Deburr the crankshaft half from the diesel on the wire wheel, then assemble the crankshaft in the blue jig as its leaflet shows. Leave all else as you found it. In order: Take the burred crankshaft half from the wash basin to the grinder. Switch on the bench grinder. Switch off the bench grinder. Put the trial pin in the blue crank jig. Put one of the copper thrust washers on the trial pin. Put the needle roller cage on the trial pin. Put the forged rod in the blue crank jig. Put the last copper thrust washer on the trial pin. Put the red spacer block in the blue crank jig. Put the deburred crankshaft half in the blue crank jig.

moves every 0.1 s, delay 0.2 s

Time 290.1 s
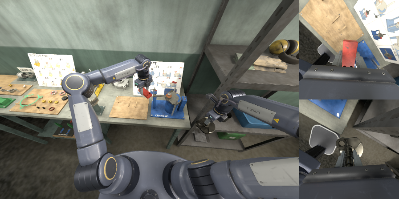C551 R589641320500600500587500549024e597542252 L491628370500600500570500571039e426572324 E504551

L546490493501482500500
L552494493500483500500
L555496493500483500500
L554497493500484500500
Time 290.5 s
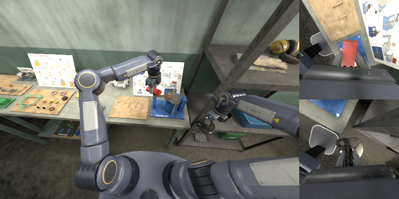C551 R589641320500600500587500549024e597542252 L505624368500600501552500585039e439569326 E504551

L554496493500484499500
L554496493501485499500
L553497493501485500500
L550498493501486500500
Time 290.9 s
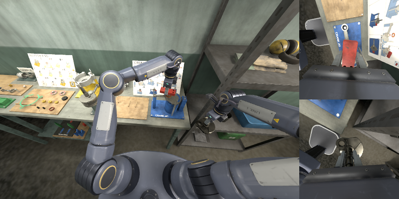C551 R589641320500600500587500549024e596542252 L531622366500600500528500596039e460571327 E504551

L539505495500488499500
L524512497500493499500
L509516499500496499500
L501515499
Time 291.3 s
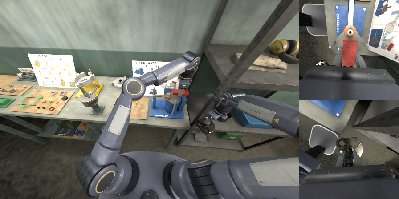C551 R588643319500600500588500548024e595545252 L550626364500600500511500599039e481578325 E504551

L498509498
hold
hold
L499498499
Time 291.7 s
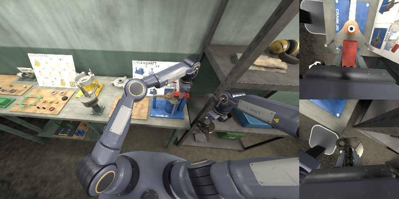C551 R588641320500600500587500549024e596542252 L552630364500600500508500600039e484579325 E504551

hold
hold
hold
L498499499
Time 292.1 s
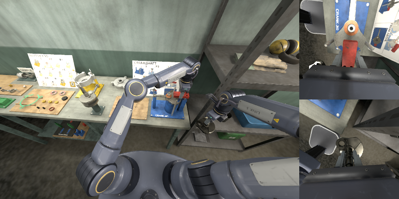C551 R588641320500600500587500549024e596542252 L552629364500600500508500600039e484579325 E504551

L497501499
L496502499
L497503499
L498503499
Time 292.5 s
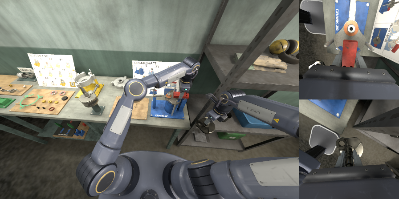C551 R588641320500600500587500549024e596542252 L551630364500600500508500600039e483579325 E504551

L498503499
L498503498
L499504498
L499505499
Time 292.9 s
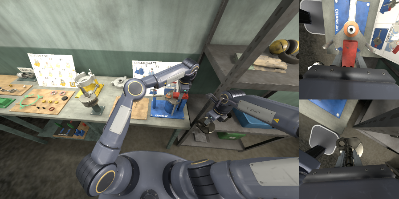C551 R588641320500600500587500549024e596542252 L551632364500600500508500600039e482579326 E504551

L499504499
L499503499500501500500
L499503499
L499502498
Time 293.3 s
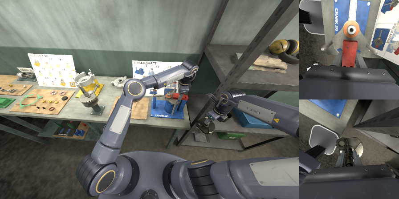C551 R588641320500600500587500549024e596542252 L551634364500600500508500600039e482580326 E504551

L499501498
hold
hold
L499498499
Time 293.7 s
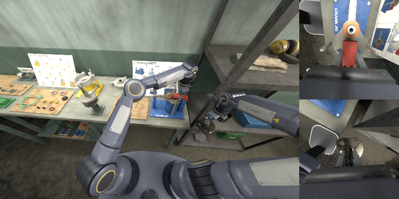C551 R589641320500600500587500549024e596542252 L551635364500600500509500600039e482580326 E504551

hold
hold
hold
hold
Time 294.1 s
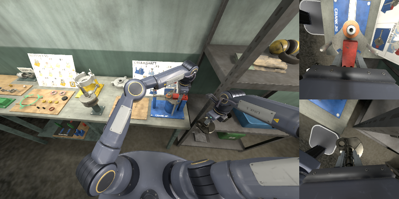C551 R588641320500600500587500549024e596542252 L551635364500600500509500600039e482580326 E504551

hold
hold
hold
R494486500500499500500 L499500499500500500514
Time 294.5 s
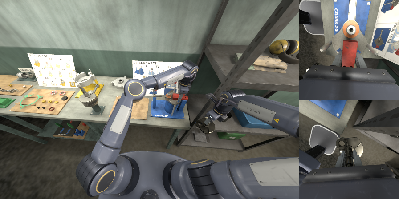C551 R589641320500600500587500549024e596542252 L551635364500600500509500600039e482580326 E504551

R490476501500498500500 L499501498501499499500
R487469503501497500500
R487469503501497499500 L498498499
R487469503501497500500 L499487499
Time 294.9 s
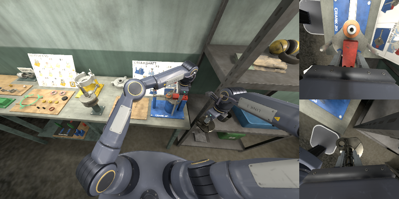C551 R586636320499600500586500551024e594541251 L551635364500600501508499600053e482580326 E504551

R487468503501497500500 L498475499500501500500
R487469503501497500500 L492467499501504501500
R487469503501497499500 L484467500503507502500
R486470503500497500500 L476474500505511503500
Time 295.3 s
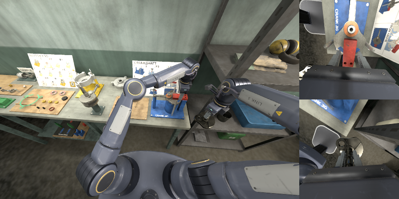C551 R581624322499600502584500554024e585536248 L551629364500600501509499600053e482578325 E504551

R486469504501497500500 L470481500507515504500
R485470507501497500500 L467485501507517505500
R483472510501497499500 L467486501507517505500
R480475515501497500500 L467486501507517505500
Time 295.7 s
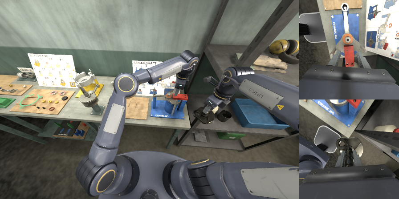C551 R576614324498600502582500558024e579534247 L541619365496600509526493596053e475571324 E504551

R478479520501498500500 L467486501507517505500
R476485524501498501500 L468487501507517505500
R474490528501498501500 L467489501507517505500
R474495530501498500500 L467492499506517505500
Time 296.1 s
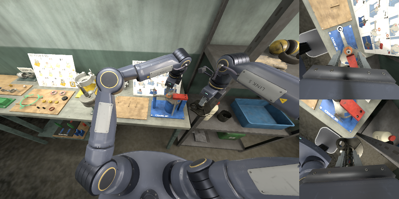C551 R568605331499600503579499561024e590538252 L528614365493598520549486586053e462564322 E504551

R473497531501498500500 L467495498506516505500
R473498532 L467499498507516504500
R474497532 L467502498507517504500
R474497531501498500500 L467504497507517505500e465494488
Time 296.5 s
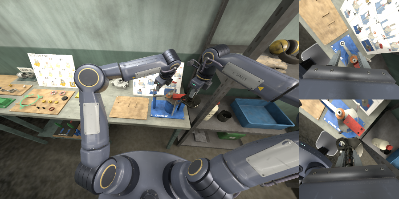C551 R559605342498600504578499563024e599547272 L517611365492595530567483572053e449558318 E504551

R474497531 L467505496507517505500
R474498531501498500500 L467505496507517505500
R477499528 L467504497507517505500
R484504518 L468505496506516504500
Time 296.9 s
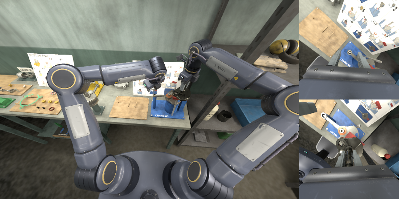C551 R548605357498600504576499564024e595554289 L502613364495590542585482549053e434554312 E504551

R492508508500499500500 L467505496507516504500
R498505501 L468505496507517505500
L468504496507517505500e471495472
L469505496507517505500e473496470
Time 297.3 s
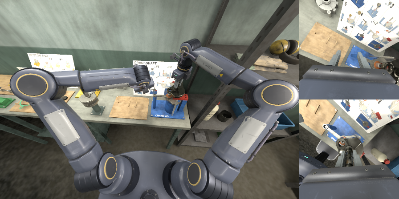C551 R542609364498600504576499566024e591558299 L489616363500586552595484526053e421550302 E504551

R500496498 L469505496507517504500
L469505496507517505500
L468504496507516505500
L469505496507516505500
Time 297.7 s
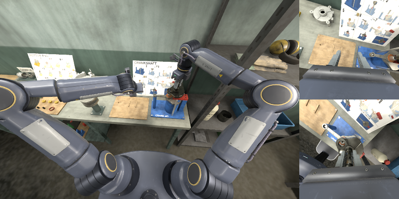C551 R542609364497600504575499566024e591559300 L476618362508580559599490500053e410548288 E504551

L471505496506515504500e490497468
L476504497505513503500
L482502498503509502500
L491501498502505501500
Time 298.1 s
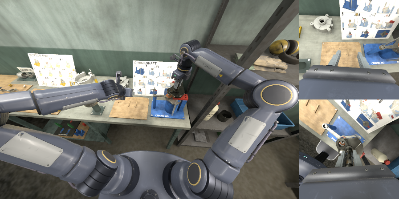C551 R542609364497600504575499566024e591559300 L464620361517576563597497477053e406545273 E504551

hold
hold
hold
hold
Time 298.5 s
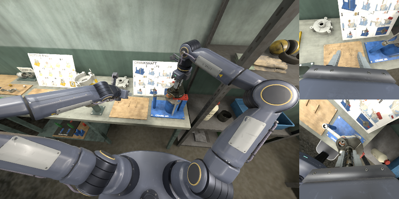C551 R542609365497600504575499566024e591559300 L461621361520574564596499471053e404545268 E504551

hold
L500499498
hold
hold
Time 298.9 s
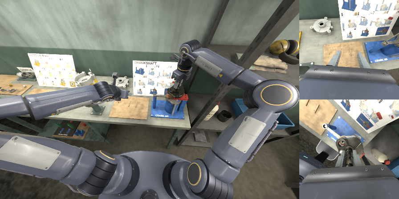C551 R542609364497600504575499566024e591559300 L461621361520574564596499471053e404545268 E504551

R500497498
R499499497501500500500
R499500497
R500501498
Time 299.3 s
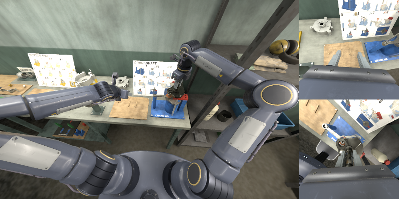C551 R542610364497600504575499566024e591559300 L461621361520574564596499471053e404545268 E504551

R500501499
R500502499
R500501498
R500501498
